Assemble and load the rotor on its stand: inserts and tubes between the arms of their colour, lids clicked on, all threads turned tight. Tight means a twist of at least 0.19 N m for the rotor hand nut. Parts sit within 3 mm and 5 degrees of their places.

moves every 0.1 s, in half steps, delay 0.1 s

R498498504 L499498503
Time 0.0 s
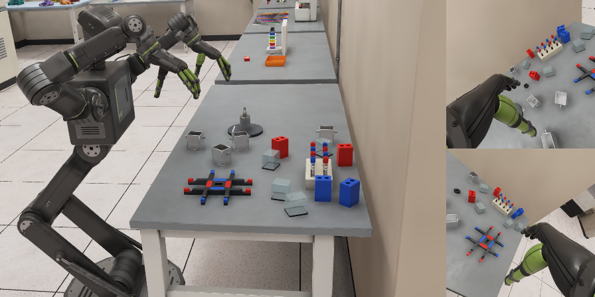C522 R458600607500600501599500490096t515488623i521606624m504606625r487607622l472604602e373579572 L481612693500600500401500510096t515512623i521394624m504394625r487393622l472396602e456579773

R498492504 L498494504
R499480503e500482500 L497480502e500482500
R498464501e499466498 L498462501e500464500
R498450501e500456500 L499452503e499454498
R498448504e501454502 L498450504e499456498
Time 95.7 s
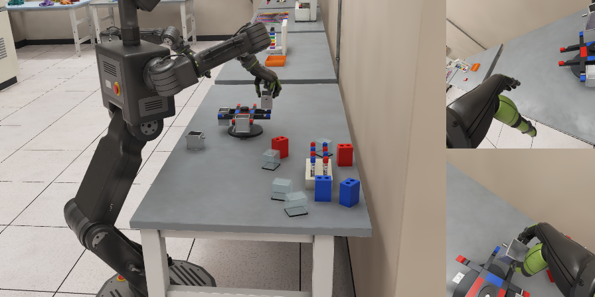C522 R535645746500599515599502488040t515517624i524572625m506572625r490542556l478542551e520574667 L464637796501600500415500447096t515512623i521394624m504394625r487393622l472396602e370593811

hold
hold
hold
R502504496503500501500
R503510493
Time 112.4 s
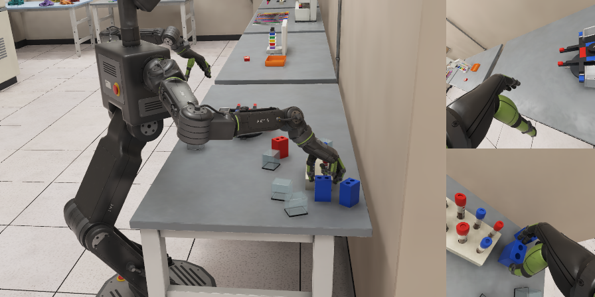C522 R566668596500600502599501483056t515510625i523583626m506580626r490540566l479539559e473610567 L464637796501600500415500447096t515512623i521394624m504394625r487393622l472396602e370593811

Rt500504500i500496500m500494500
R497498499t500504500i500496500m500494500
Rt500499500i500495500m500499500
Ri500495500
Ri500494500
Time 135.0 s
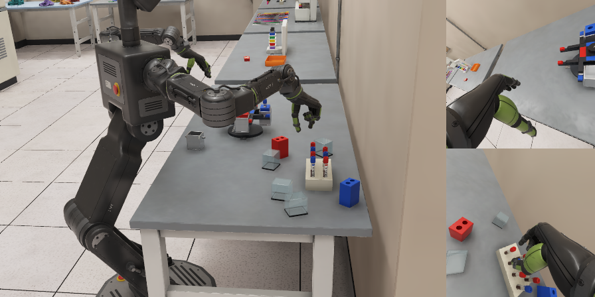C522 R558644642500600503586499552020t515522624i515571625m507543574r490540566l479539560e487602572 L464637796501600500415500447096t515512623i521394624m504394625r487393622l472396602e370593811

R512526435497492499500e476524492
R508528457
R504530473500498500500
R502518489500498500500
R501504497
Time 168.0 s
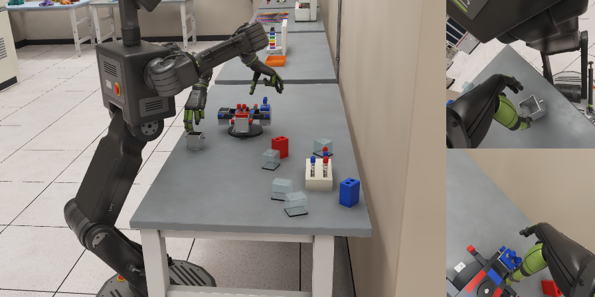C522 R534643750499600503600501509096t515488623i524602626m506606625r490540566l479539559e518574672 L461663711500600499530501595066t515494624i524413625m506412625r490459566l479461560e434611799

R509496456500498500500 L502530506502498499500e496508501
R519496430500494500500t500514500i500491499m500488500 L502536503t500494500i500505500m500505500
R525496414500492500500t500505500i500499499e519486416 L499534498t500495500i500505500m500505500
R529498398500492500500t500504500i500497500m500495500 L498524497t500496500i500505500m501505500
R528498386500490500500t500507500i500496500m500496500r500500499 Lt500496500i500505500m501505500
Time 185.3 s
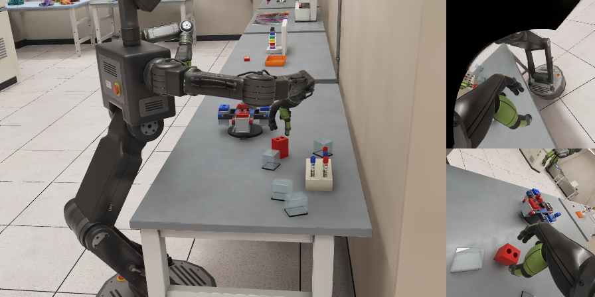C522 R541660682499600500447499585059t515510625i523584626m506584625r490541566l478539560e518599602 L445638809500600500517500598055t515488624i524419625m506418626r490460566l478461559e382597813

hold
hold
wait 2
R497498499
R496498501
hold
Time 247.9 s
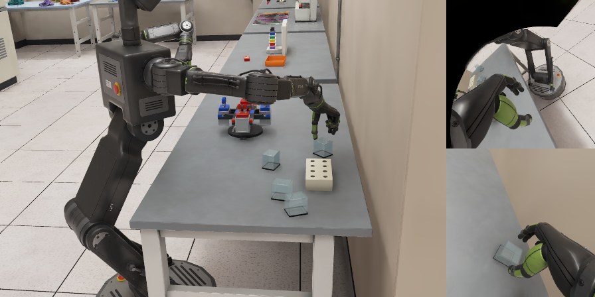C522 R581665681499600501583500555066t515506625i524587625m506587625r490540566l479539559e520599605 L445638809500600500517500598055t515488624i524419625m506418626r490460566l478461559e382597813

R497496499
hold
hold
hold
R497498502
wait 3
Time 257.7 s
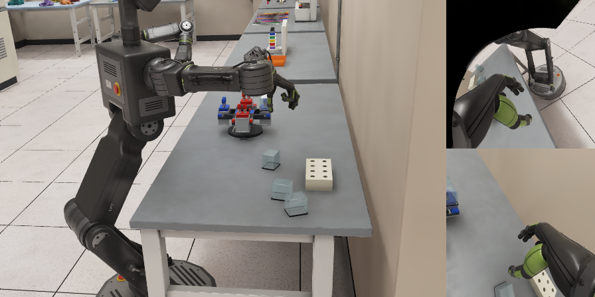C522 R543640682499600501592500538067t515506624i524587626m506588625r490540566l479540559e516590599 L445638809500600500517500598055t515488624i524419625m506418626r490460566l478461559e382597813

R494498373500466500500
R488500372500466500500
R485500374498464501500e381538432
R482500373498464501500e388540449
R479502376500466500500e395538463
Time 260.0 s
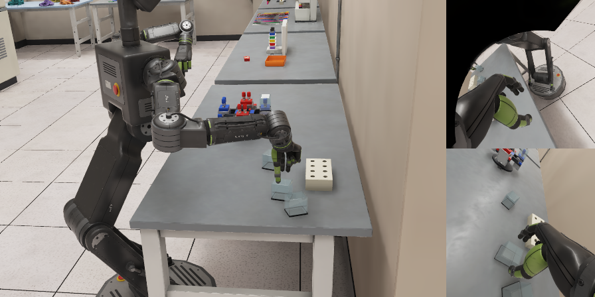C522 R534665601499600501538500593067t515506624i524587626m506588625r490540566l479540559e456613564 L445638809500600500517500598055t515488624i524419625m506418626r490460566l478461559e383597813

hold
hold
R499510503t500506500i500496500m501495500
R499524503502500499500
R501534502t500506500i500496500m500495500
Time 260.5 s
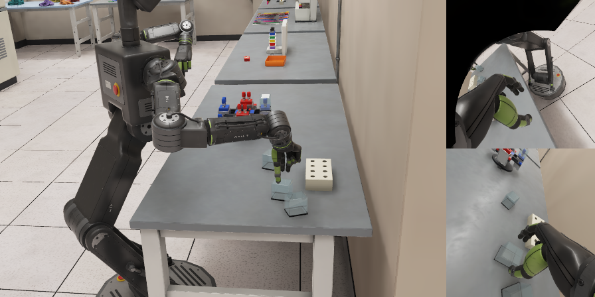C522 R534666602499600501538500593064t515507624i524586626m506587625r490540566l479540559e456613564 L445638809500600500517500598055t515488624i524419625m506418626r490460566l478461559e383597813

R500536500t500505500i500496500m500495500
R498526501t500504500i500495500m500495500
R498512501t500504500i500495500m500495500
Rt500504500i500495500m500495500
Ri500495500m500495500
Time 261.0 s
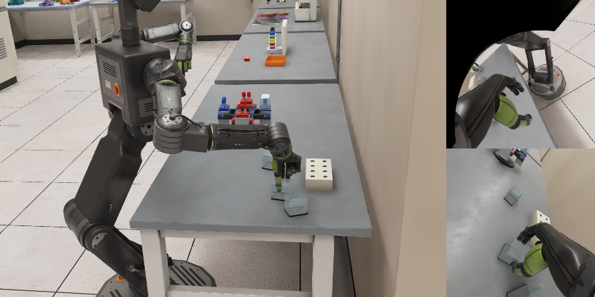C522 R534674602499600501538499593048t515515624i524579626m506578625r490540566l479540559e457614564 L445638809500600500517500598055t515488624i524419625m506418626r490460566l478461559e383597813

R500498500t500504500i500495500m500495500
Rt500499500i500494500m500500499
Rt501509499i500496499m500496499
Rt503529493i499487497m499487496r500500498l500500498
Rt505546483i498479494m499479492r500500497
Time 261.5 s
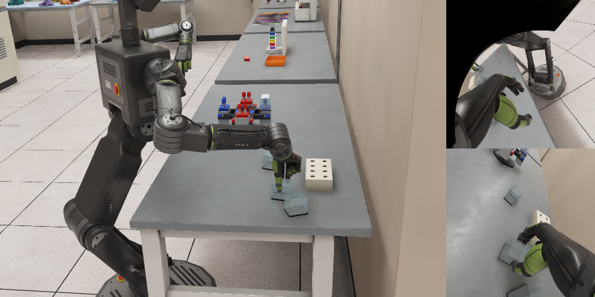C522 R534674602500600501538499593043t515516624i524574626m506574625r490540566l479540559e457614564 L445638809500600500517500598055t515488624i524419625m506418626r490460566l478461559e383597813

R498496501t505548480i497476493m499477491r500500497l501500497
R498478501t505548479i497474492m499475490r500500497
R498456504t505548479m499474490r500500497l501500498
R496432512500498500500r500500497l500500498e499492498
R495412522501496502500r500500497l500500498e504494499
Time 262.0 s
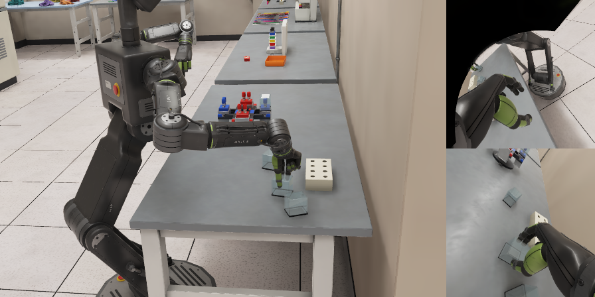C522 R534669603500600501538499593039t515519624i524574625m506573625r490540562l479540556e456613564 L445638809500600500517500598055t515488624i524419625m506418626r490460566l478461559e383597813

R491400542501496502500
R489400564500496500500r500501497l500501498
R485412586500494500500
R482428600500494500500
R479444611500494500500r500501499l500501499e553486508
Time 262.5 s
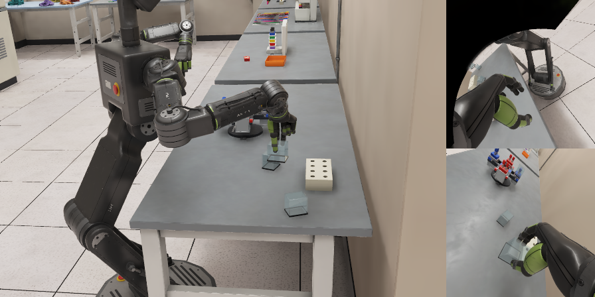C522 R531644617499600501534499594039t515519624i524574625m506573625r490541557l479541553e460609563 L445638809500600500517500598055t515488624i524419625m506418626r490460566l478461559e383597813

R479456619501494502500e565484512
R479468621501494502500e572474515
R477480622500494500500r499501499l500501499e578468521
R477486625502492499500
R475490623502492499500
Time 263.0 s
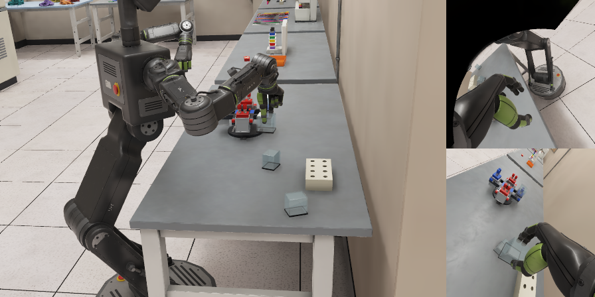C522 R525634649499600500528500596039t515519624i524574625m506573625r490542556l478542551e478603567 L445638809500600500517500598055t515488624i524419625m506418626r490460566l478461559e383597813

R475494623500494500500
R477496625501494502500
R477498625503494501500e598456584
R477498625502494499500e593452599
R477498622502496499500
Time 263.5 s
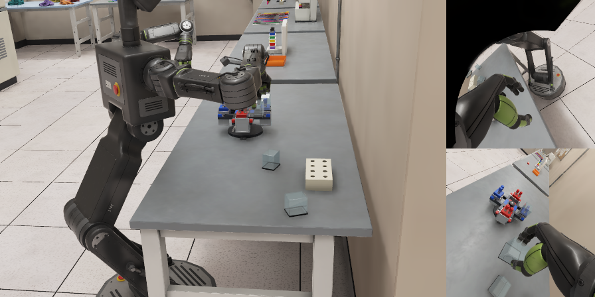C522 R518633684498600500521500598039t515519624i524573625m506573625r490542556l478542551e505591586 L445638809500600500517500598055t515488624i524419625m506418626r490460566l478461559e383597813

R477500622502496499500
R480498616502496499500
R482498605502496499500e543476613
R484500589e528482598
R488500573502498499500e518486579
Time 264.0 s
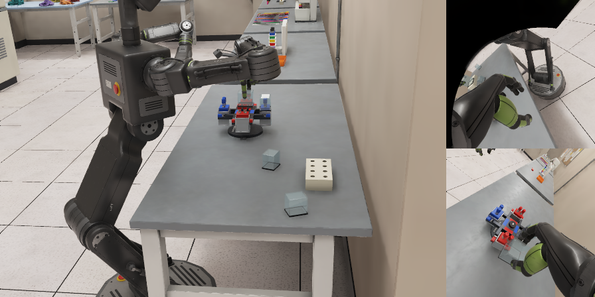C522 R511633717498600500516500599039t515519624i524573625m506573625r490542556l478542551e523582617 L445638810500600500517500598055t515488624i524419625m506418626r490460566l478461559e382597813

R492502553
R494502535
R497502517
hold
hold
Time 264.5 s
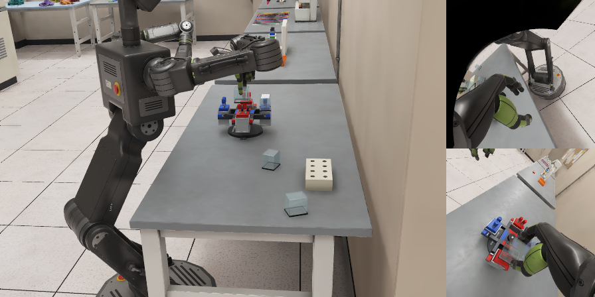C522 R509634731498600500515500599039t515519624i524573625m506573625r490542556l478542551e526580632 L445638810501600500517500598055t515488624i524419625m506418626r490460566l478461559e382597813

hold
hold
hold
R499498496
R500498493
Rt504548479r500501500
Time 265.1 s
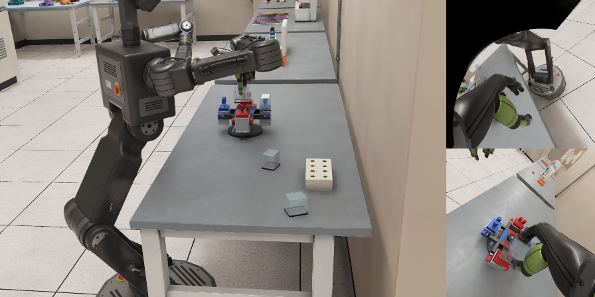C522 R509634730498600500515500599039t515519624i524573625m506573625r490542556l478542551e526580632 L445638810500600500517500598055t515488624i524419625m506418626r490460566l478461559e382597813

hold
hold
R499502496502498499500
R498506494503496498500
R498512494502496499500
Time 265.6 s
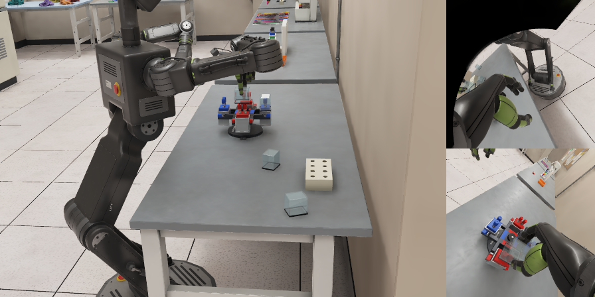C522 R509634730499600501514499599039t514519624i524573625m506573625r490543556l478542551e526581632 L445638810500600500517500598055t515488624i524419625m506418626r490460566l478461559e382597813

R498516494
R499522496
R499526498
R499528498
R498528497
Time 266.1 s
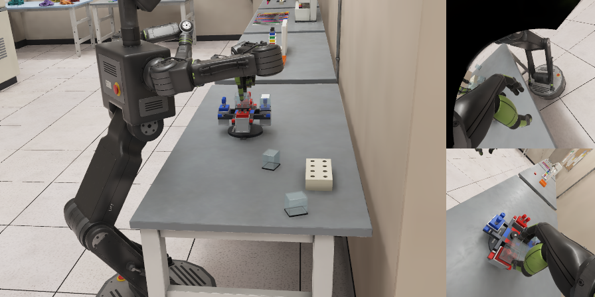C522 R509641730499600502513499599039t514519624i524573625m506573625r490543556l478542551e527584631 L445638809500600500517500598055t515488624i524419625m506418626r490460566l478461559e382597813

R499522496
R498518497
R499520498
R498522497
R499522496
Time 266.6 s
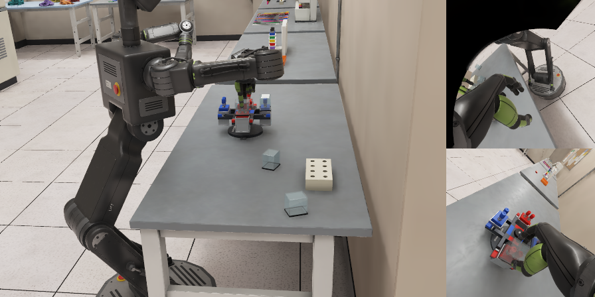C522 R509647730499600501513499599039t514519624i524573625m506573625r490543556l478542551e527588632 L445638809501600500517500598055t515488624i524419625m506418626r490460566l478461559e382597813

R501518497
R501522497
R501526497
R501530494t507549479m500475490e501508502
R501532494
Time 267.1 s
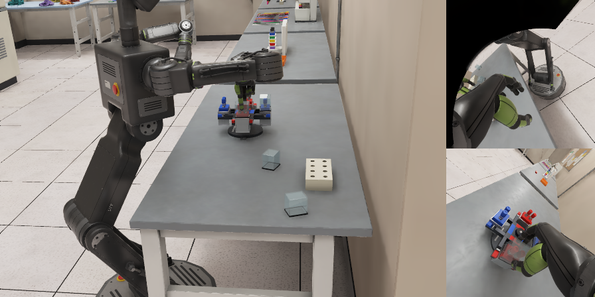C522 R509649730499600503513498599039t514519624i524573625m506573625r490543556l478542551e527590632 L445638809501600500517500598055t515488624i524419625m506418626r490460566l478461559e383597813

hold
R499528496
R499520496
R499510496
R499504496
R499498496
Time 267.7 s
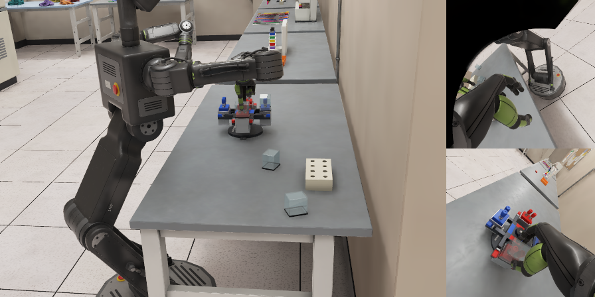C522 R509649730499600502513498599039t515519624i524573625m507573625r490543556l478542551e527589632 L445638809501600500517500598055t515488624i524419625m506418626r490460566l478461559e383597813

R499498496
hold
hold
hold
Rt504539487i498480495m498481494
R499498496t501514498i499493499m499493499
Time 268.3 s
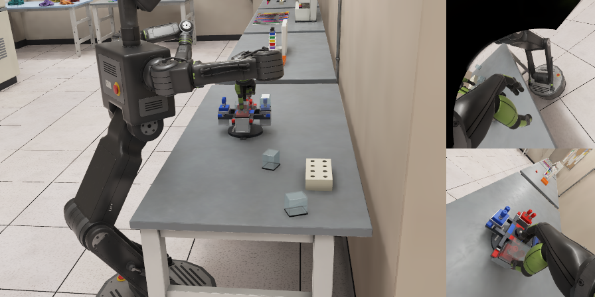C522 R509649730499600502513499599039t515519624i524573625m507573625r490543556l478542551e527589632 L445638809501600500517500598055t515488624i524419625m506418626r490460566l478461559e382597813

Rt500499500i500501500m500501500
Rt500497500i500503500m501503500
Rt500496500i500505500m501505500
R499496498t500485499i499516500m500516500r500498504l501498503
R499478498t500488500i499513500m499513500r500499504l501497504
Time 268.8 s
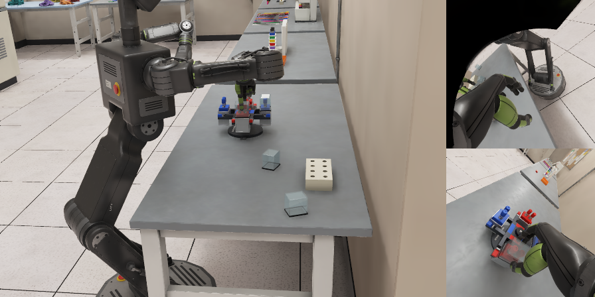C522 R509649729499600501513499599049t515514625i524578626m508578625r490543556l478542551e527589632 L445638809500600500517500598055t515488624i524419625m506418626r490460566l478461559e382597813

R500460493t500494500i500506500m499507500r500498507l500499503
R505452468t500501500m499500500l501498503
R510450439501498502500i500499500r500499505l501498503
R516464408501496502500r500500502
R521482386500494500500r500500502l500500502e460504383
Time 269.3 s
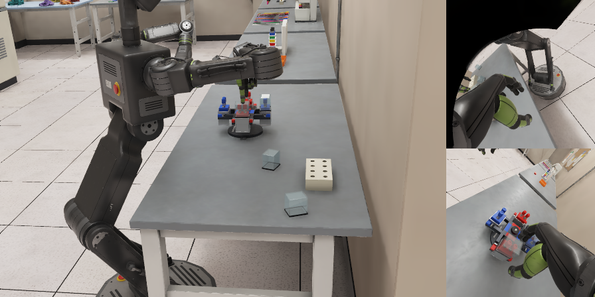C522 R511638721499600502512498599067t515506624i524588626m506588626r490540565l479538557e525585623 L445638810501600500517500598055t515488624i524419625m506418626r490460566l478461559e382597813

R524492379500492500500
R522496380500492500500
R522500380498494501500l500501501
R522500380498494501500
R522498380498492501500
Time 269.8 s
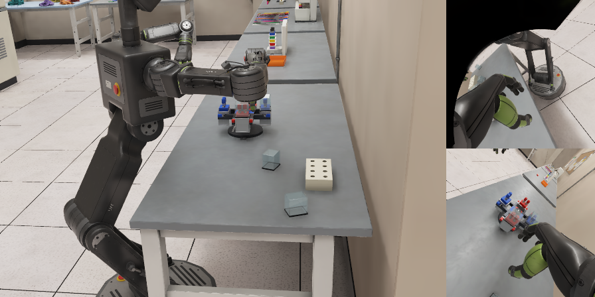C522 R518637688499600502506498600067t515506624i524588626m506588626r490540566l478539559e510591591 L445638809501600500517500598055t515488624i524419625m506418626r490460566l478461559e382597813

R523500378497492499500
R523500378497492499500
R523500378498490501500
R524500379498490501500e432524465
R524502379498492501500e443522475
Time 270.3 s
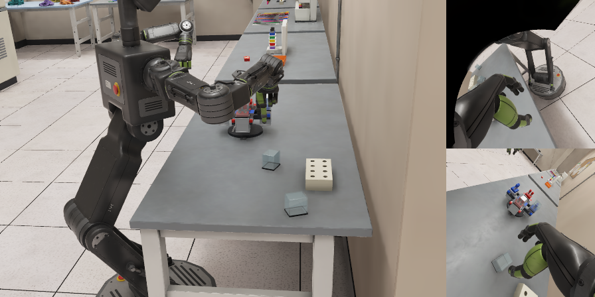C522 R525637655499600502498498600067t515506624i524588626m506588626r490540566l478539559e487598571 L445638809500600500517500598055t515488624i524419625m506418626r490460566l478461559e383597813

R524504379498492501500e452518481
R524506379497492499500e460514486
R524508379497492499500e470512491
R523510382497492499500e480506494
R524516379497492499500e489506498
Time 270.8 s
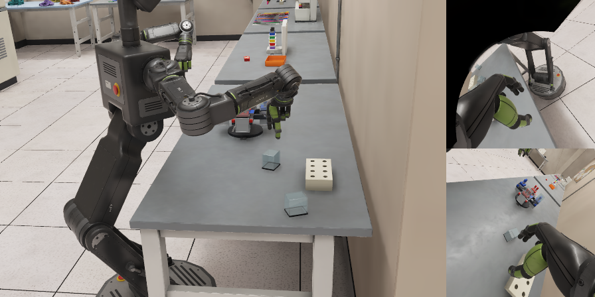C522 R532639622500600502490498599067t515506624i524588626m506588626r490540566l478539559e474604566 L445638809501600500517500598055t515488624i524419625m506418626r490460566l478461559e383597813

R523524382498492501500
R523530385498492501500
R522538388496494501500
R519548397496494501500
R515556414497494499500
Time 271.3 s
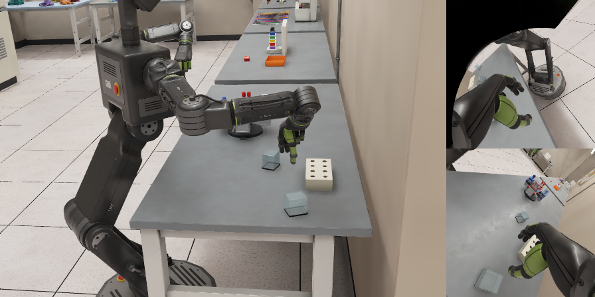C522 R539647591499600502484498599067t515506624i524588626m506588626r490540566l478539559e473604566 L445638809500600500517500598055t515488624i524419625m506418626r490460566l478461559e383597813

R511560436497496499500
R508560457496496501500
R504554476
R501542490
R499520496499500498500
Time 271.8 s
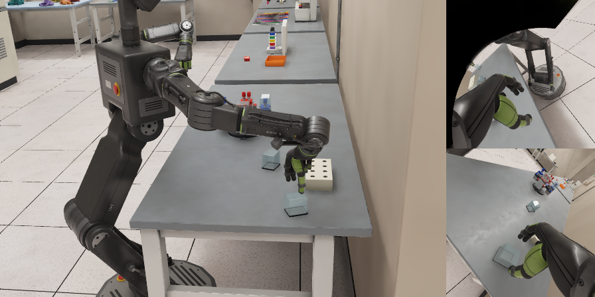C522 R542663578499600501480499598067t515506624i524588626m506588626r490540566l478539559e480602568 L445638809500600500517500598055t515488624i524419625m506418626r490460566l478461559e383597813

R499504498
hold
hold
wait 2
R498496504
R497496507
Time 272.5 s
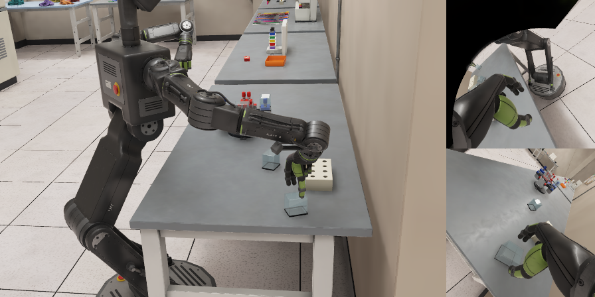C522 R542665577500600501480499598067t515506624i524588626m506588626r490540566l478539559e481602569 L445638809500600500517500598055t515488624i524419625m506418626r490460566l478461559e383597813

hold
hold
hold
R498510501t500506500i500496500m500495500
R498522501e507508503
R498532501t500505500i500496500m500495500
